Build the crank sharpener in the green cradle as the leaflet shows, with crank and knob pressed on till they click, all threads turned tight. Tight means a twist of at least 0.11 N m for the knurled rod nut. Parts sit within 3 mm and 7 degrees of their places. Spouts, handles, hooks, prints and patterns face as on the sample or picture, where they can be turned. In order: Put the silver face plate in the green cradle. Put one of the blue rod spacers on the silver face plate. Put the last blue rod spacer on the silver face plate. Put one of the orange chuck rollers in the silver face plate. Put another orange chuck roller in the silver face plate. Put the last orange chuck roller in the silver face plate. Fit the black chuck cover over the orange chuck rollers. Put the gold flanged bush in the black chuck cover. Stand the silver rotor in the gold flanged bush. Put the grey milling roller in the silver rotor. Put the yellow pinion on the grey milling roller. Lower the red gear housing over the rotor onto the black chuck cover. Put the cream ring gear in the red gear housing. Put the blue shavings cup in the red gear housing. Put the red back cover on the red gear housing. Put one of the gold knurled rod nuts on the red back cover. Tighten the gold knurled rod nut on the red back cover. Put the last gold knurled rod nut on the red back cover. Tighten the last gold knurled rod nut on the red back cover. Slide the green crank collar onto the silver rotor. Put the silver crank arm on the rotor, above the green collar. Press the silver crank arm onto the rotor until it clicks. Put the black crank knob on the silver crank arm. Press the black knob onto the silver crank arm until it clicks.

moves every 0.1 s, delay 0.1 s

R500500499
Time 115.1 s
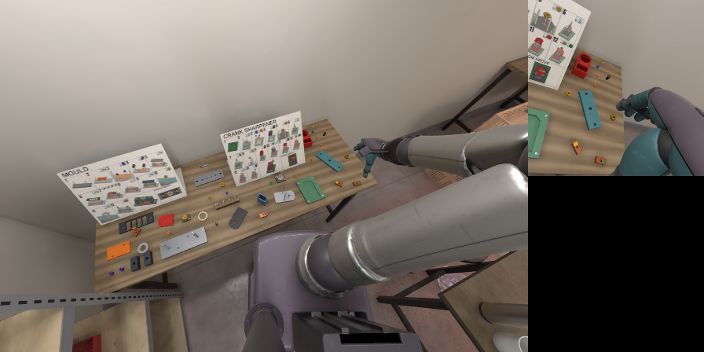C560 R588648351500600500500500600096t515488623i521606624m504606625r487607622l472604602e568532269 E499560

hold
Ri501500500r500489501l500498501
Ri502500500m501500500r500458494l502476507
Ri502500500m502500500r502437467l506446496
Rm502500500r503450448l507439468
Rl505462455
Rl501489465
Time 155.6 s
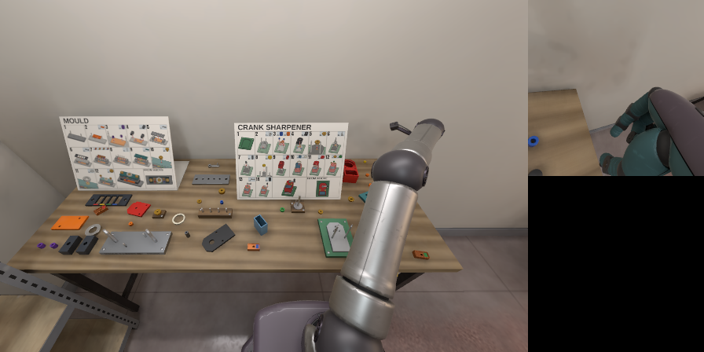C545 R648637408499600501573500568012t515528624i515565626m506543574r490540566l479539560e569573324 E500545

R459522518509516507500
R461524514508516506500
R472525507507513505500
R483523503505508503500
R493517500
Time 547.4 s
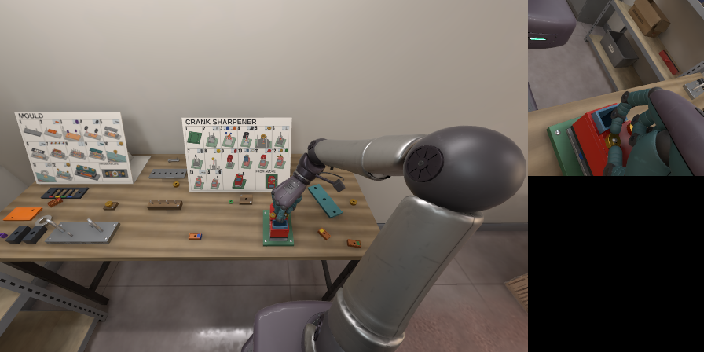C545 R515636340491600497420491441004t516533606i524560608m506544567r490540560l479539554e553538289 E500545

R501500498498523499500t505515492i497485491m500500497r500501498l500501498
R501500498497533499500
R502500499497532499500
R501500500498523500500i503485491m500501499r500501499l500501499
R501501500499512500500
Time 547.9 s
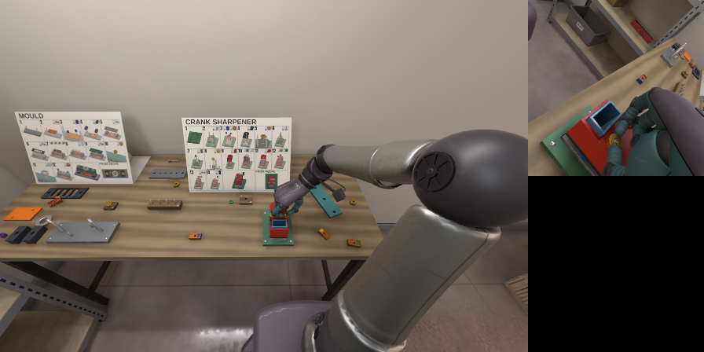C545 R515636340492600497405491470005t517533607i518561609m506544563r490541557l479540552e551536284 E500545

hold
Ri499484490r499501499l500501500
R501500497
hold
Rt505515492i503485491r500501500
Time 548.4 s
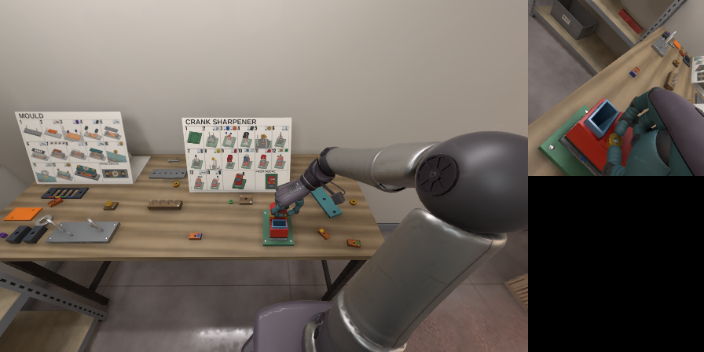C545 R515636340491600497403491477005t517533607i518561609m506545563r490542556l478542551e551535282 E500545

R501500499500506500500
R501500499499516500500
R502501498498526499500i500484490
R502501497497533499500
R501500498497530499500
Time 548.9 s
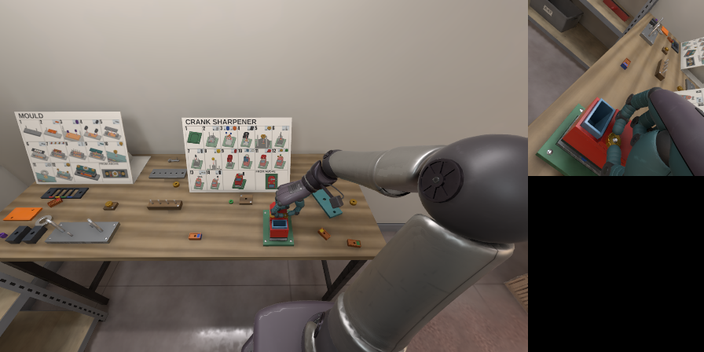C545 R515636340491600497401491494005t518532607i518561609m506545563r490543556l478542551e549534279 E500545

R501500499498521500500i503485491
hold
hold
Ri498484489
hold
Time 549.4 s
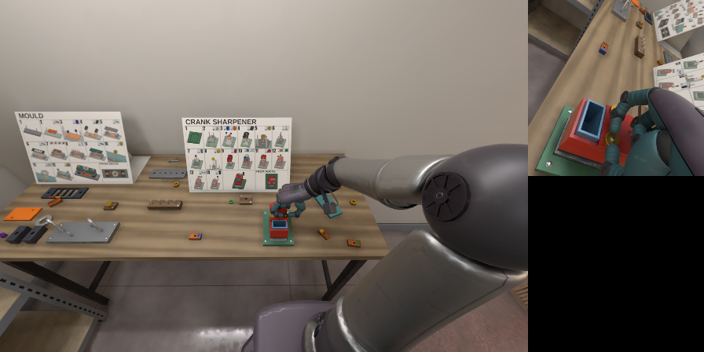C545 R515636340491600497402492517005t519532606i525560609m506545563r490543556l478542551e546532272 E500545

hold
Rt505515492i502485491
R500500499500506500500
R501500499499516499500
R501500499498527499500
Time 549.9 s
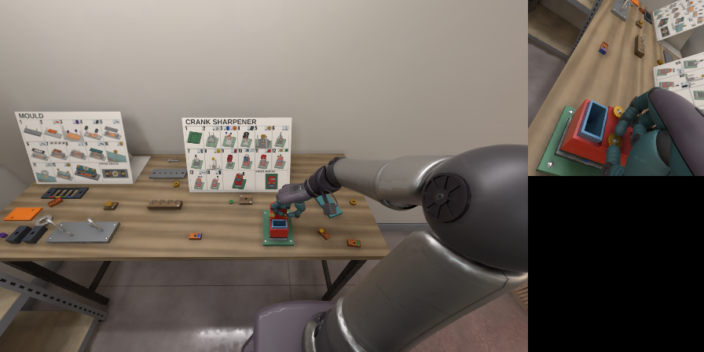C545 R515636340491600497402492519005t518532607i518560608m506545563r490543556l478542551e546532272 E500545

R501501499497533499500
R501501499497530499500
R501500499498521500500
hold
R500500499500504500500
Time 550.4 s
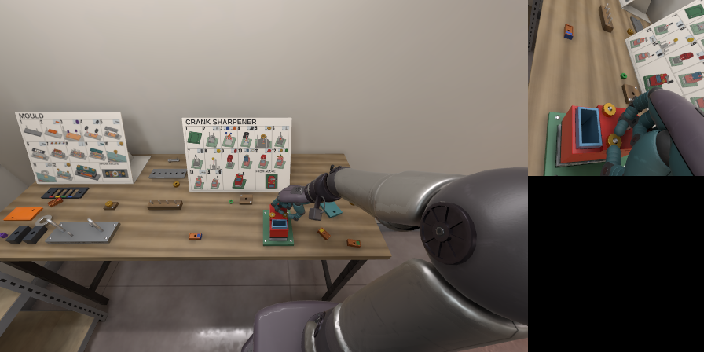C545 R515636340491600497415494552005t518532607i518560608m506545563r490543556l478542551e540530264 E500545

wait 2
Rt504512494i502489494
Rt501504498i500496498
Rt500499500i500501500
Rt500496501i500503500
Rt500494501i500505500
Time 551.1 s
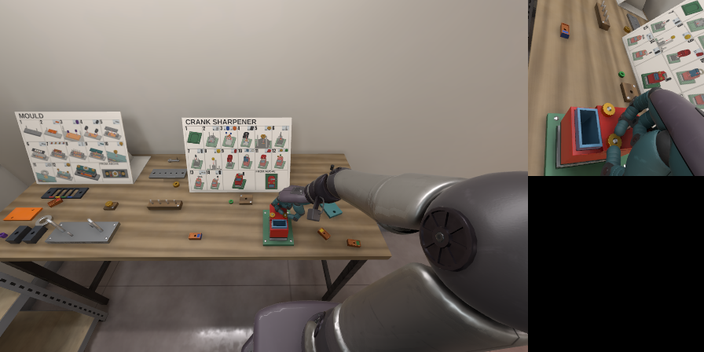C545 R515636340491600497416494553006t517532607i518561608m506545563r490543556l478542551e539530263 E500545

R501500499t500494501i499507500m500499505r500498503l501498502
Rt500498499i499504500m500498507r500497504l500499503
Rt500501499m500499508r500498507l501498506
Rm500500506l500500504
Rm500501504r500500504l500500502
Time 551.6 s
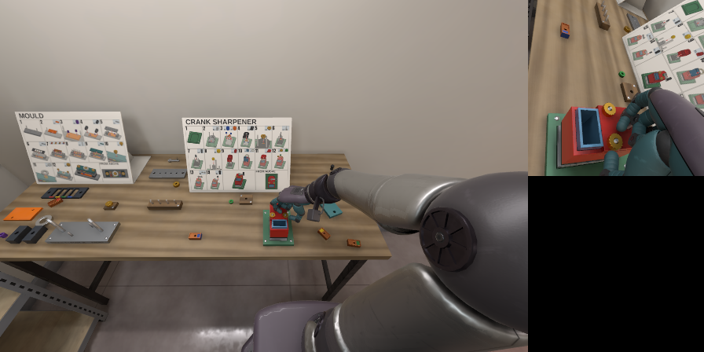C545 R515636340491600497416494553014t518526607i518567608m506543570r490540561l478540555e539530263 E500545

Rr500500502l500500502
Rm500500501r500500502
Rm500500501
Rr500500501l501500501
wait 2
R500499500500496500500l500499501
R500499500501491500500
R500498500502480501500
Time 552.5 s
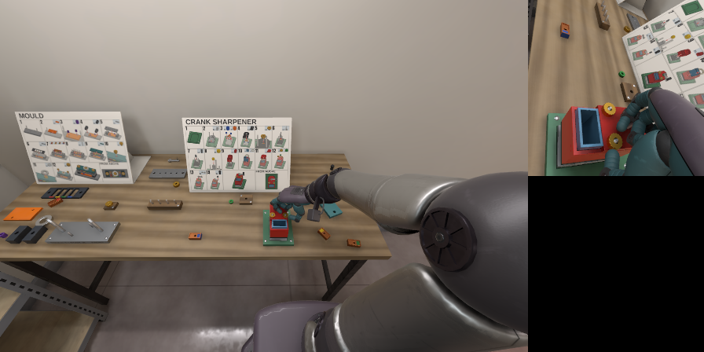C545 R515636340491600497415494553013t518527607i517567608m506544574r490540566l479539559e539530263 E500545

R500498500503468501500
R500498500504457502500
R500499499504450502500
R500500499504447502500
R500501499504446502500
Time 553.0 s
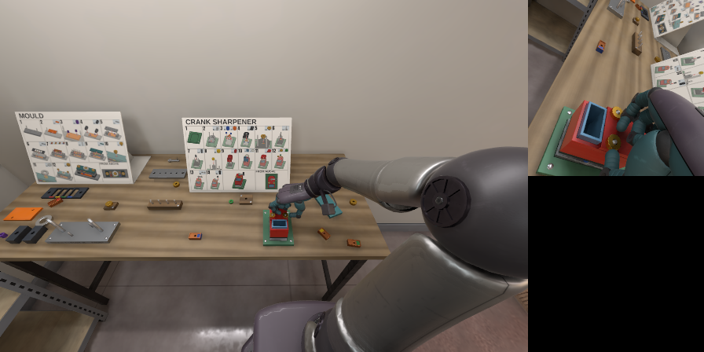C545 R515636340491600497401492513013t518527607i517567608m506544574r490540566l479539560e546532273 E500545

R500502499505445502500
R500501499505447502500
R500501499503461501500
hold
hold
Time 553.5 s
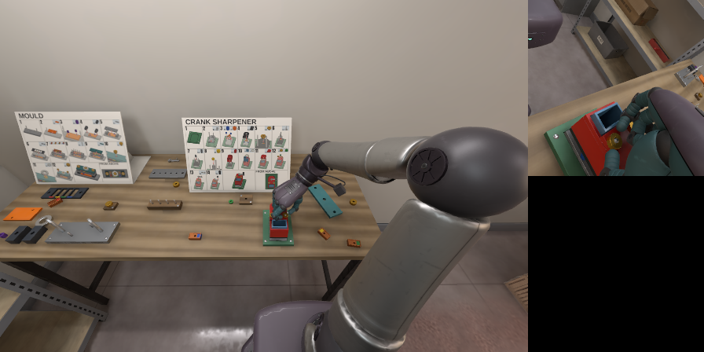C545 R515636340491600497417491445013t518527607i517567608m506544574r490540566l479539560e553538288 E500545

hold
hold
hold
Rt500505500i500494500
hold
Ri501494500
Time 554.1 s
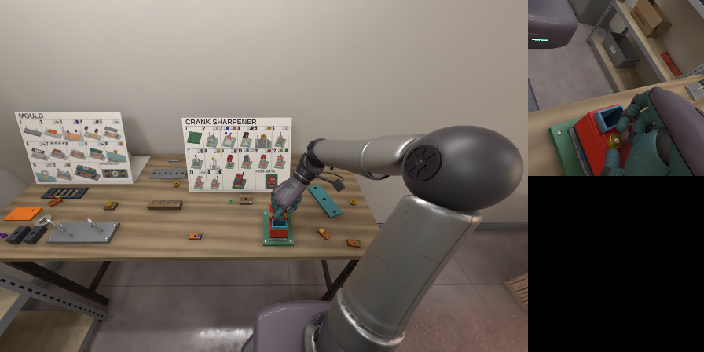C545 R515636340492600497421491439009t518530607i517564608m506544574r490540566l479539560e553538290 E500545

Ri501494500
Rt500497499i500498499
Rt500503497i501494496m500500499r500500499l500501499
Rt501510495i502489493m500500497r500500497l501500497
Rt501513494i503486492l501500497
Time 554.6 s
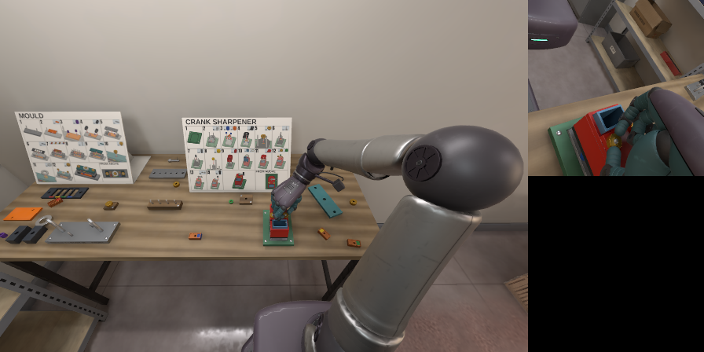C545 R515636340492600497421491439006t518531606i518560608m506544573r490540565l478539559e553538290 E500545

Ri503486492m500500497r500500497l501501497
Rt501515493i503484491m500500497r500500497l501501497
Ri501484491m500500497
R501500498500502500500m500500497r500500497l500500498
R501500499500508500500
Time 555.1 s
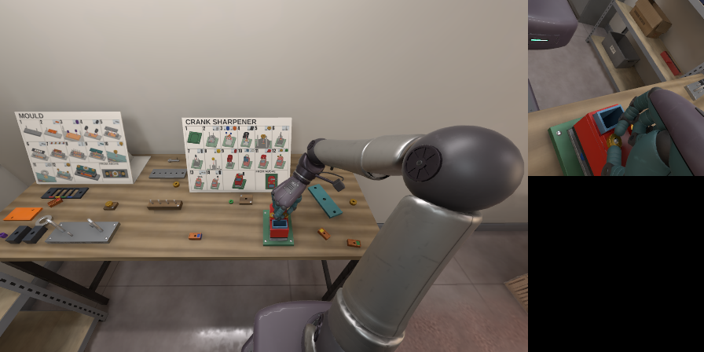C545 R515636340492600497421491439005t517532606i518560609m506544568r490540561l479540555e553538290 E500545

R501500499499515500500m500500497r500501497l500500498
R501500499499518500500
R501500499498518500500m500500497r500501498l500501498
R501500499499514500500
hold
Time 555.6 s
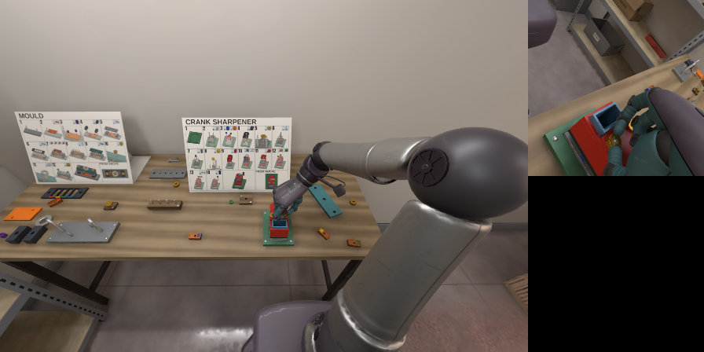C545 R515636340492600497411491455005t516532607i520560609m506544564r490541557l479541552e552537287 E500545

Rt505514492i502483490m500501499r499501499l500501499
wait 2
Rr500502499
hold
R501501500500505500500
R501501500499512500500
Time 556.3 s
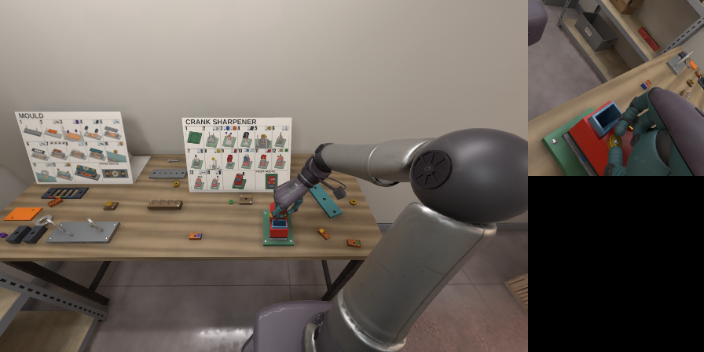C545 R515636340491600497409491460005t515532607i518560609m506545563r490543556l478542551e552536285 E500545

R501501500499515500500
R501500500499512500500
hold
hold
hold
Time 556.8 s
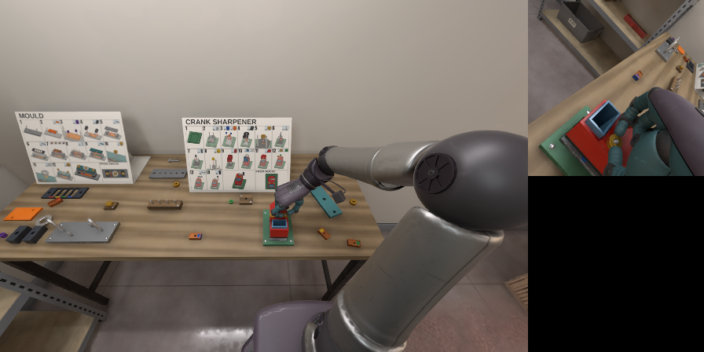C545 R515636340491600497404491473005t516532606i518560609m506545563r490543556l478542551e551535282 E500545

hold
R501501499499509499500
R501501499499516499500
R501500499499516499500
hold
hold
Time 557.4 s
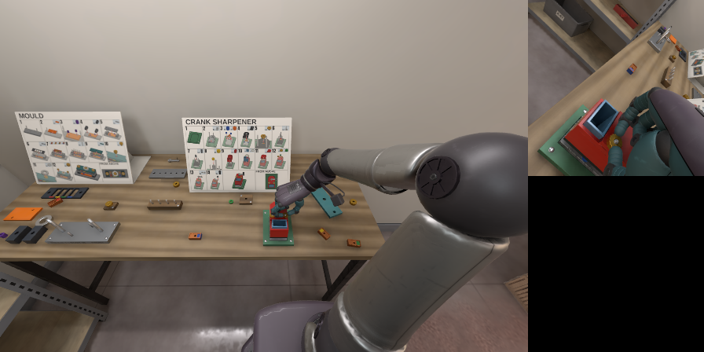C545 R515636340492600497402491484005t515532607i518560609m506545563r490543556l478542551e550534280 E500545

hold
hold
R501501500499509500500t506515492i503484490
R501501500498516500500
R501501499498516500500
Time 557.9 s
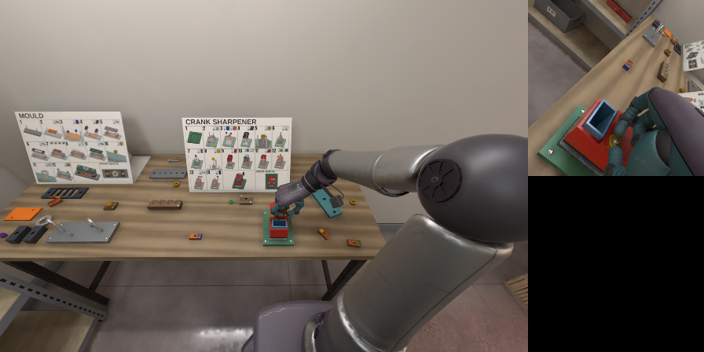C545 R515636340492600497401491488005t516532607i519560609m506545563r490543556l478542551e549534279 E500545

Rt505515492i500483490
hold
hold
hold
R501500499500500500500
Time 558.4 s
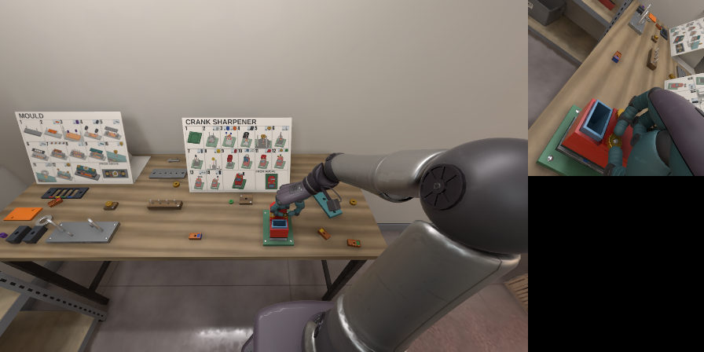C545 R515636340491600497400491502005t515532607i518560609m506545563r490543556l478542551e548533276 E500545

Rt507515491i503484490
hold
hold
R501499499500500500500
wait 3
Rt507514493i503485491
Rt504507497i501492496
Rt500499500i501500500
Rt500497500i501502500
Rt500495501i500505500
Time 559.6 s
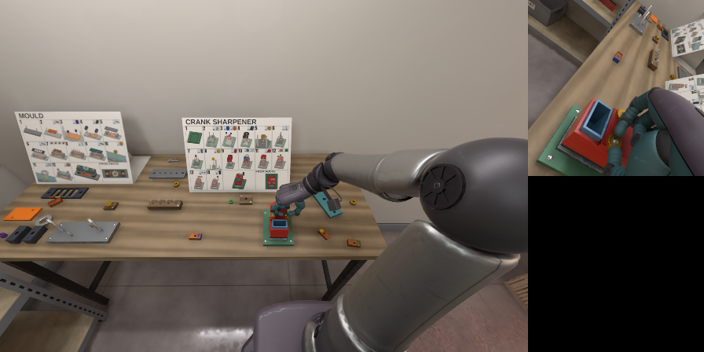C545 R515636340492600496400492501006t516532607i518560609m506545563r490543556l478542551e548533276 E500545

Rt500495500i499507499m500499503r500498502l500499502
R500500499t501498499i499505499m500499507r500499504l500499503
Rt501500499i499502499m500498507r500498507l501498506
Rm500500506l500499504
Ri500499500m500500504r500500504l500500502
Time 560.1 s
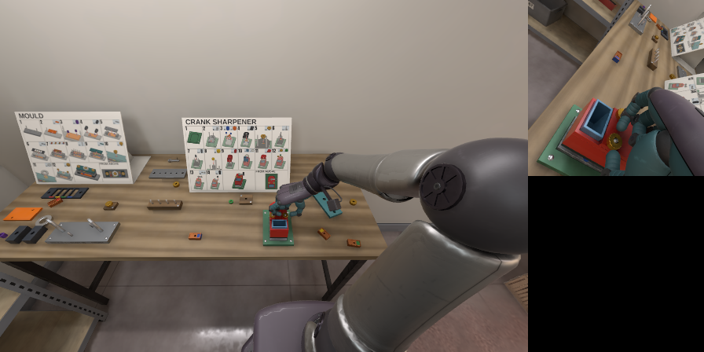C545 R515636340491600496400492501013t517527606i518567608m506543569r490542560l478540554e548533276 E500545

Rm500501503r500500502l500500502
Rr500500502
Rm500500501
Rm500500501r500499501l501500501
Rr500499501l501500501
hold
Rr500500501l500500501
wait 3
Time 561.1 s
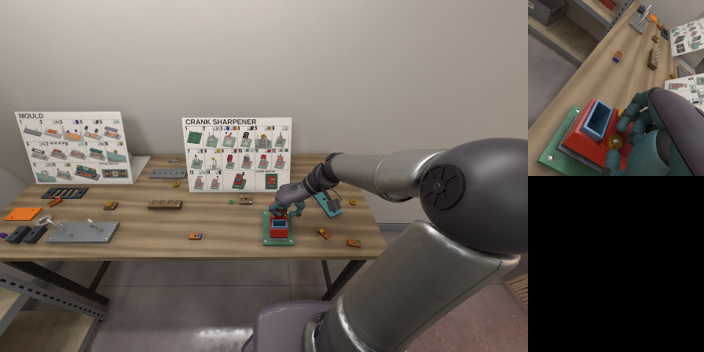C545 R515636340491600496400492501012t517528606i518567608m506543574r490540566l478540559e548533276 E500545

hold
R501499499500501500500
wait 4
R500496499
R500489499
R500480499
R501472499
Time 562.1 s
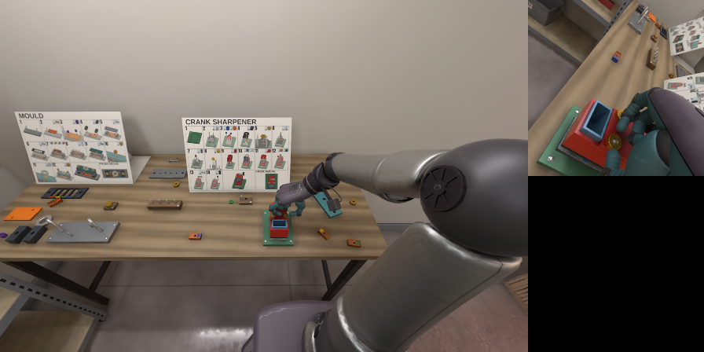C545 R515635340491600496400492502012t517528606i518567608m506543574r490540566l478540559e547533275 E500545

R501467500
R501469500
R500474499
R500483499
hold
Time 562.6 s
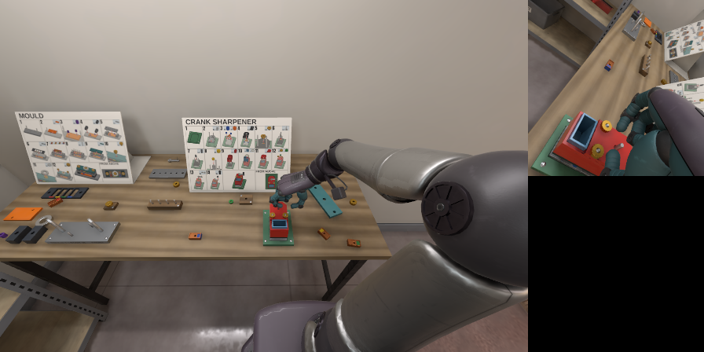C545 R515624340492600497400492502012t517528606i518567608m506543574r490540566l478540559e543531269 E500545

hold
hold
hold
B500502500
B499507500
B499516500
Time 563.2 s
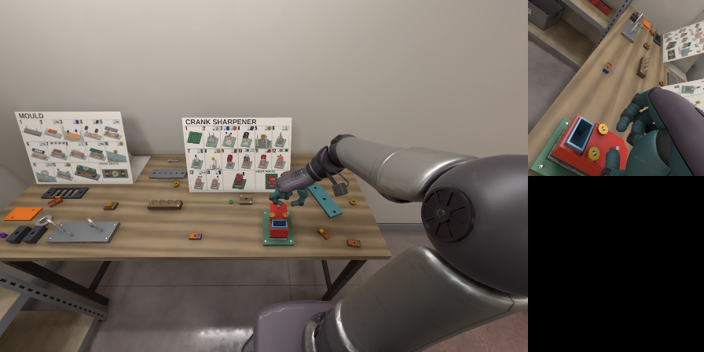C545 R515622340491600496400492502012t517528606i518567608m506543574r490540566l478540559e542531268 E500545

B498526500
B497535500
B496542500
B496549500
B496555500
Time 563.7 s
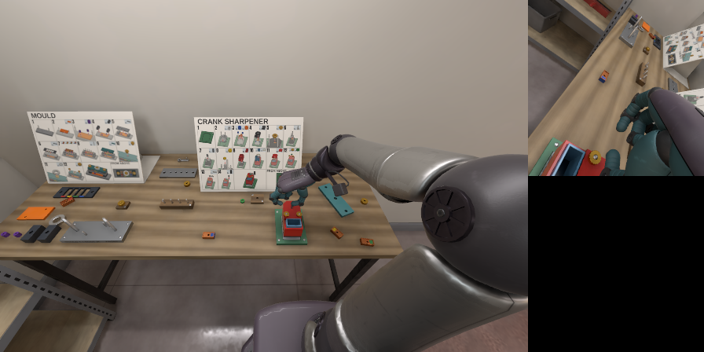C545 R515622340491600496400491502012t517528606i518567608m506543574r490540566l478540559e542531268 E500545

B496561500
B495565501
B494569501
B494572500
B494574500
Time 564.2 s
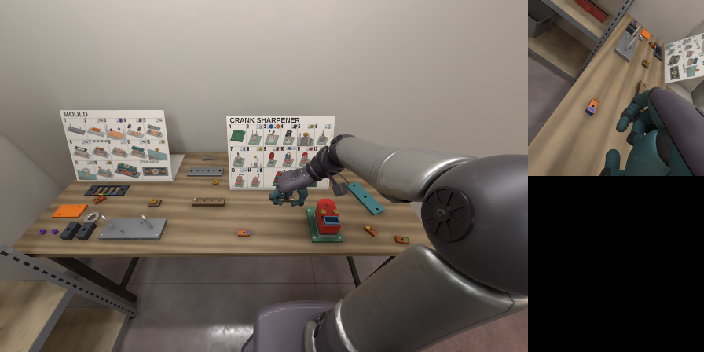C545 R515622340491600496400491502012t517528606i518567608m506543574r490540566l478540559e542531268 E500545

B494574500
B494574500
B495572500
B495569500
B495565501
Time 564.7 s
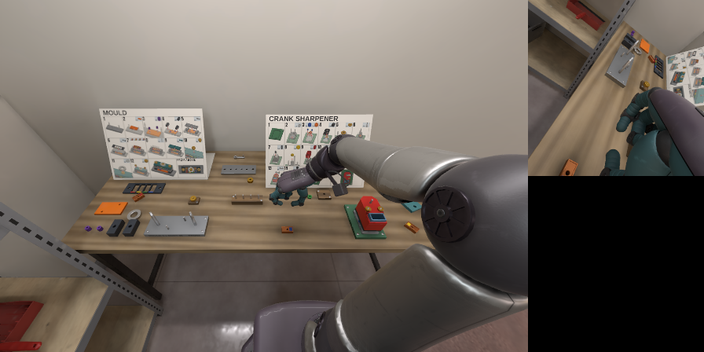C545 R515622340492600496400492502012t517528606i518567608m506543574r490540566l478540559e543531268 E500545

B495561500
B495555500
B496549500
B497541501
B498534500
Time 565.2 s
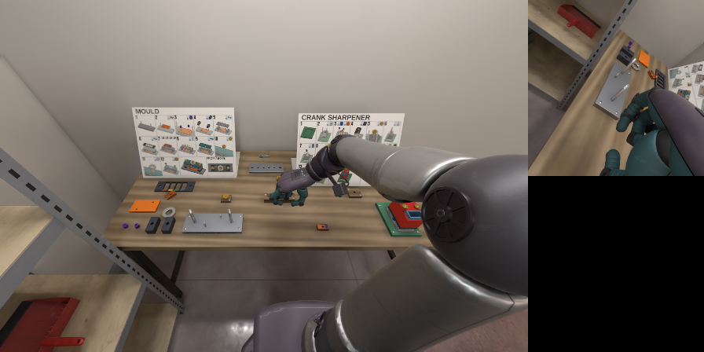C545 R515622340492600496400492502012t517528606i518567608m506543574r490540566l478540559e543531268 E500545

B498525500
B499517500
hold
hold
hold
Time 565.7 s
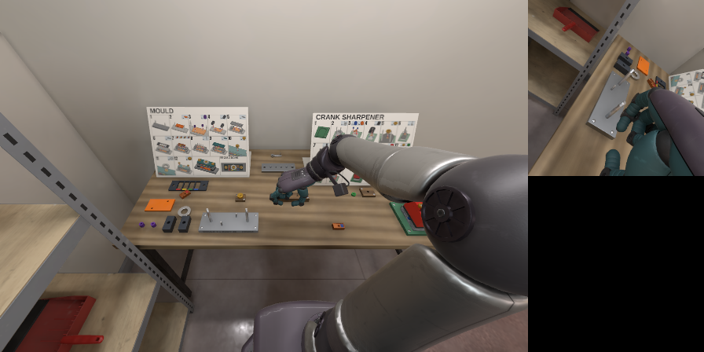C545 R516622340492600496400492502012t517528606i518567608m506543574r490540566l478540559e543531268 E500545

hold
hold
hold
hold
R508502503500504500500t500498500i500502500
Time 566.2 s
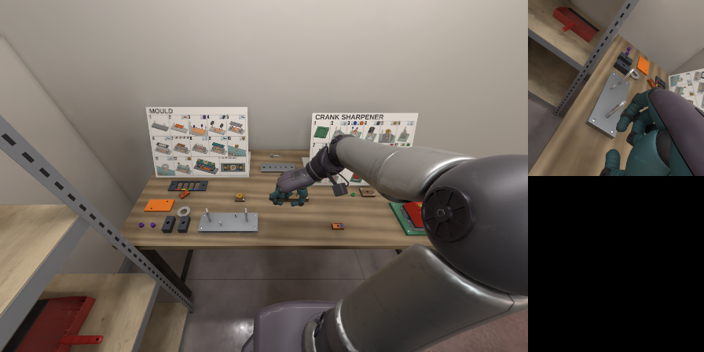C545 R515622340491600496400492502012t517528606i518567608m506543574r490540566l478540559e543531268 E500545

R518505507500508499500
R533511515501514499500t500498500
R545515520501517498500
R555518525501519498500
R560519528500519498500
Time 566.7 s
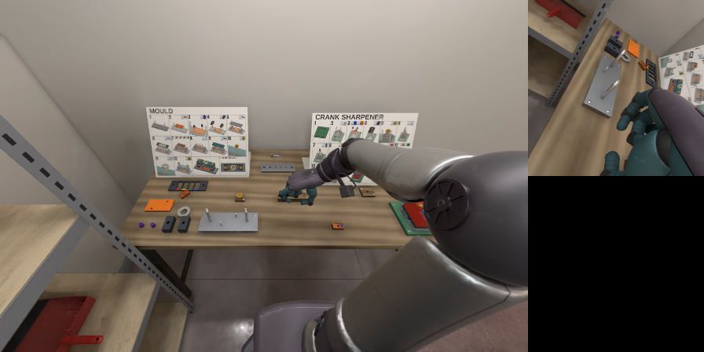C545 R525625344492600498402493516016t517526606i518568608m506544574r490540566l478540559e544531269 E500545

R563519530500519498500
R563519530500518498500
R563519531501517498500
R563518531501517498500
R562518531501517498500
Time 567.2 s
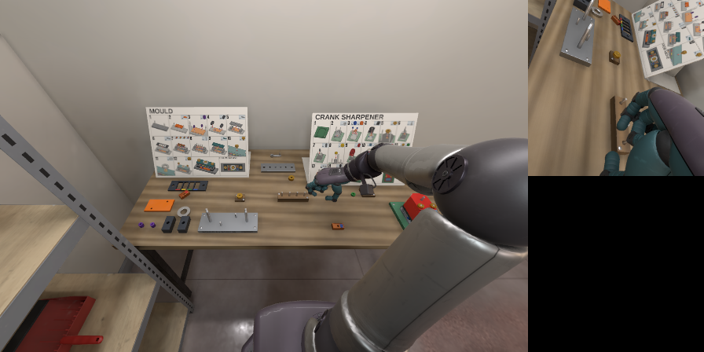C545 R549633356494600500408495540016t517526606i518568608m506544574r490540566l478540559e554535278 E500545

R562518532500517498500
R562518532500518498500
R561518533500518497500
R561519532500518497500
R558521532500518497500
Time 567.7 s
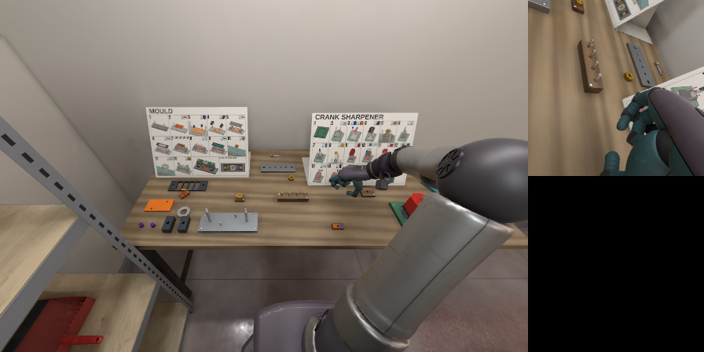C545 R573640369497600500420497560016t517526606i518568608m506544574r490540566l478540559e565541288 E500545

R554525530500519498500
R546529526500519498500
R533530519500516498500
R519527511500511498500
R508519504
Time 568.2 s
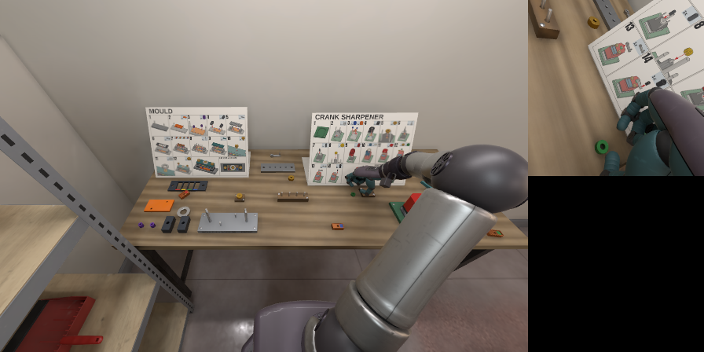C545 R592651379499600500437499578016t517526606i518568608m506544574r490540566l478540559e574550297 E500545

R503510501500503499500
hold
hold
hold
R495505498
R491511497501500500500
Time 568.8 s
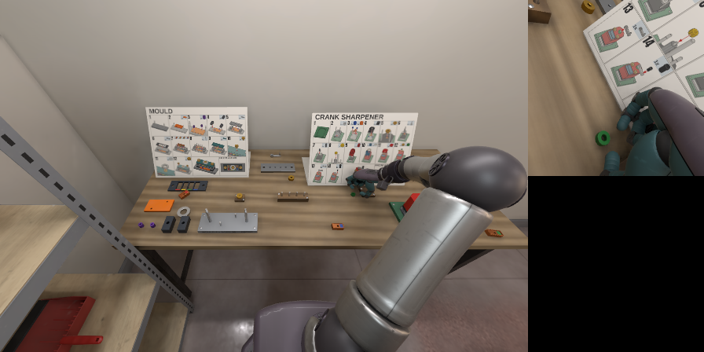C545 R594654380500600500440500580016t517526606i518568608m506544574r490540566l478540559e576552299 E500545

R491514497
R494514497
R498509499
R499505499
hold
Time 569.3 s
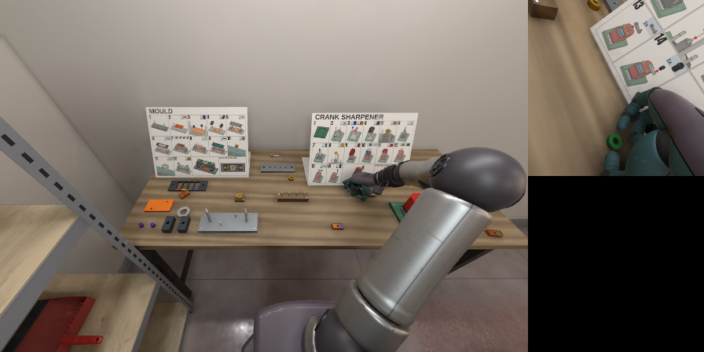C545 R592659379500600500440500580016t517526606i518568608m506544574r490540566l478540559e577553299 E500545

hold
Rt500505500i500495500
hold
Ri500495500
Ri500495500
Rt500501500i500495500
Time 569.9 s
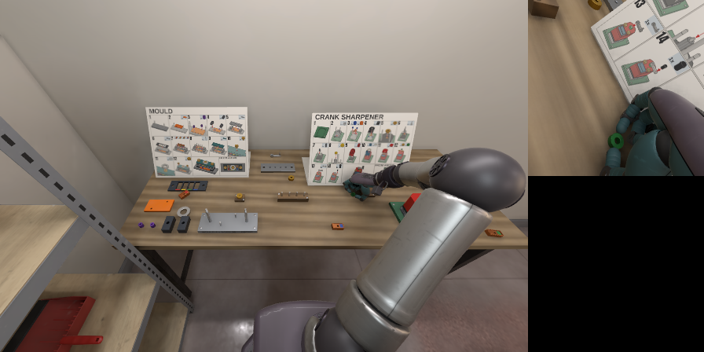C545 R592659380500600501440499580009t517530606i518564608m506544574r490540566l478540559e577553299 E500545

Rt500502500i500495500
Rt501500500i500499500
Rt500501499i500499499m500500499r500500499l501500499
Rt501503498i501497498m500500497r500500497l501500497
hold
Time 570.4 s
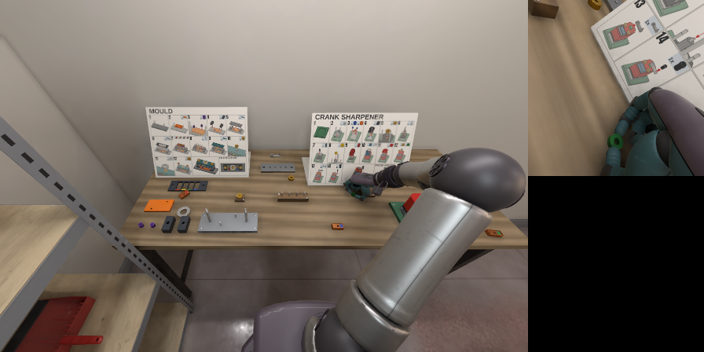C545 R592659380500600500440500580007t518530606i518560608m506543574r490540566l479540559e577553299 E500545

Rt500503499i501496499m500500497r500500497
Rm500500497r500500497l500500498
Rm500500497l500500498
Rm500500497r500500497l500500498
Rm500500497r500500497l500501498
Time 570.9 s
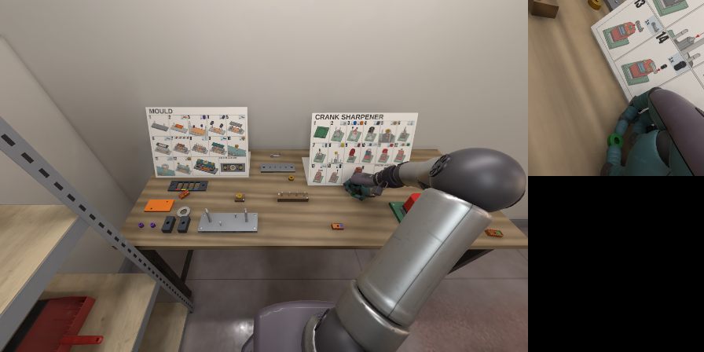C545 R592659380500600501440499580005t518532606i519560608m506544569r490540561l479540555e577553299 E500545

hold
R500498499m500501498r500501498l500501498
R501487498500501500500
R504474496500503500500
R516463488500510500500m500500499r499502499
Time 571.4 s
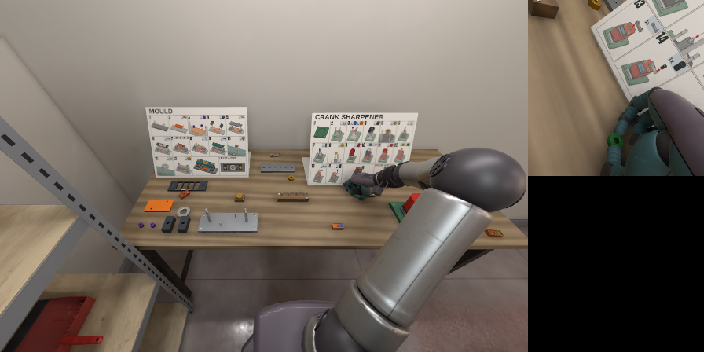C545 R592659379500600500440500580005t518532606i519560608m506544565r490541558l478541552e577553299 E500545

R530458479500516500500
R544459471500521500500
R552461467500523500500
R556464466500524500500
R558464466500523500500
